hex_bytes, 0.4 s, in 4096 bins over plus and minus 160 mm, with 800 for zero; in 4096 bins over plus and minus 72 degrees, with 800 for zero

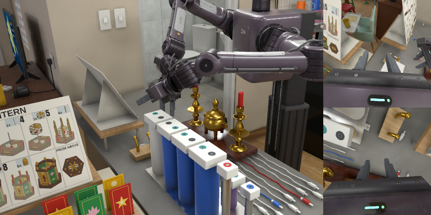R -5 553 1227, -2 100 -2, -82 0 57, 36. L -79 394 1002, -69 53 49, 58 -1 82, 44. Base. Camera 733, -2 39 92, 100 5 0

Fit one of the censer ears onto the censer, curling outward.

9E69E092383580F382ABA800800800800800800990800800800
